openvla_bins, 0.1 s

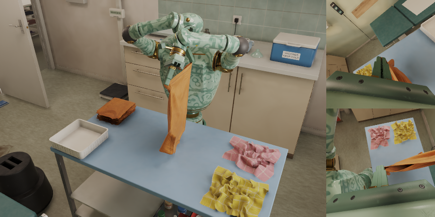R 144 -250 1449, 41 89 19, -49 39 -78, 0. L 15 -113 1234, -34 94 -8, -30 -3 95, 3. Base. Camera 1001, -2 -85 -52

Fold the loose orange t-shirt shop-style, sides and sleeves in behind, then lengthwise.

134 126 122 125 130 124 0 134 126 123 126 127 128 9 128 128 128
